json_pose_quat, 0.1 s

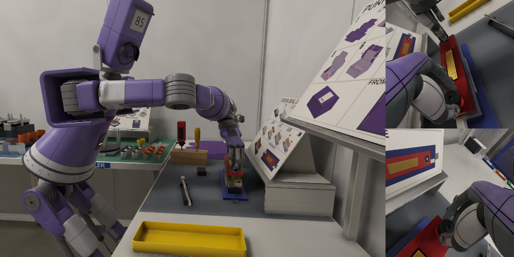R 578 -56 117, 0 0 -100, 29 -96 0, 20, tips 15 29 124, 23 64 125, 6 64 124, -10 43 55. L 577 145 115, 0 1 -100, -20 98 1, 20, tips 15 -30 124, 24 -65 125, 6 -64 124, -10 -43 55. Base. Camera 469 -887 382, -6 99 -16, 100 7 2
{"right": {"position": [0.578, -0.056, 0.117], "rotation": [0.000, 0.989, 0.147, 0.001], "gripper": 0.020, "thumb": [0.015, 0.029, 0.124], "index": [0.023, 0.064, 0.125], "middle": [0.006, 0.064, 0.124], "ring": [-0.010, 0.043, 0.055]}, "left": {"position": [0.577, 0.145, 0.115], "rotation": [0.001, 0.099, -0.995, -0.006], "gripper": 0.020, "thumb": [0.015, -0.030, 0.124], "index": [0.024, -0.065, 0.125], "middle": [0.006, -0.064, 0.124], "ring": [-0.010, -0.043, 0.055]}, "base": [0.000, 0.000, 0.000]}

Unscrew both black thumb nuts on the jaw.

{"right": {"position": [0.577, -0.056, 0.117], "rotation": [0.000, 0.942, 0.335, 0.001], "gripper": 0.005, "thumb": [0.018, 0.056, 0.114], "index": [0.022, 0.052, 0.121], "middle": [0.006, 0.053, 0.120]}, "left": {"position": [0.578, 0.144, 0.116], "rotation": [0.002, 0.286, -0.958, -0.004], "gripper": 0.005, "thumb": [0.018, -0.055, 0.114], "index": [0.022, -0.052, 0.121], "middle": [0.006, -0.055, 0.120], "ring": [-0.010, -0.043, 0.056]}}
